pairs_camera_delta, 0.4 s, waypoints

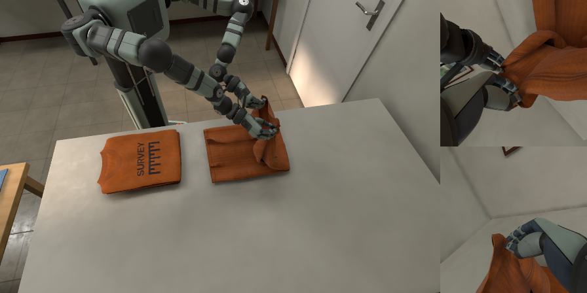R 193 -65 862, 93 6 37, 16 83 -53, 1, tips 13 34 103, 17 48 105, 2 47 105, -11 44 103. L 160 -172 935, 89 10 44, -16 -83 53, 0, tips 15 -38 102, 18 -51 106, 1 -47 105, -11 -42 102. Base. Camera 1701, -2 -54 -84

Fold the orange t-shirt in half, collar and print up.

R: position x=-28 y=+22 z=+25 rotation rx=+0.0 ry=-0.1 rz=+0.0 grip=-1 thumb thumb_x=+6 thumb_y=+35 thumb_z=-23 index index_x=-1 index_y=-24 index_z=-13 middle middle_x=+2 middle_y=-10 middle_z=-6 ring ring_x=+1 ring_y=-1 ring_z=-1 | L: position x=-29 y=+22 z=+26 thumb thumb_x=+4 thumb_y=-31 thumb_z=-21 index index_x=-2 index_y=+26 index_z=-13 middle middle_x=+3 middle_y=+11 middle_z=-6 ring ring_x=+0 ring_y=+0 ring_z=+0 | base forward=+0 left=+0 turn_left=+0.0
